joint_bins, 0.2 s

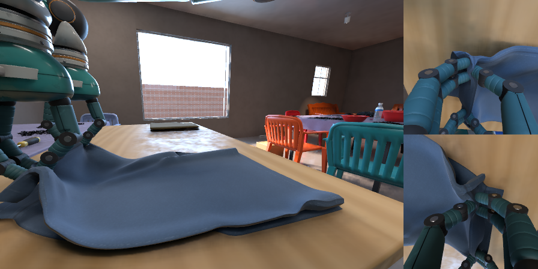R joints 133 9 -82 78 102 -83 -11, 379 204 68, -1 2 -100, -30 95 2, 0, tips 0 -1 144, 12 14 146, -12 14 145. L joints 132 78 -103 107 -74 77 -20, 500 245 74, -3 2 -100, 31 -95 -3, 0, tips 0 8 144, 12 -9 146, -12 -7 145. Torso joints 353. Base. Head -3 11. Camera 184 -5 149, 98 -5 -20, -5 -100 0

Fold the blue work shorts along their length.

127 121 126 117 127 127 128 0 128 128 128 128 128 128 128 128 128 126 127 129 122 135 131 121 0 128 128 128 128 128 128 128 128 128 128 128 128 128 128 128
